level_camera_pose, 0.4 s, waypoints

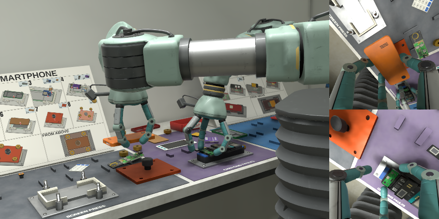R 90 338 1055, -22 97 -14, 82 26 52, 66, tips 0 -39 141, 40 23 142, -33 19 140. L -98 268 953, 0 100 0, -53 0 85, 55, tips 0 47 148, 23 -20 146, -21 -20 147. Base. Camera 379, -1 20 98, 100 5 0
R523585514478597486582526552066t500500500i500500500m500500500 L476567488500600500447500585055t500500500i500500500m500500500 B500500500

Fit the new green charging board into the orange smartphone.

R524583514479597486582525552070i495497499m491506503 L476567488500600500446500584042t500466491i491524492m509525492
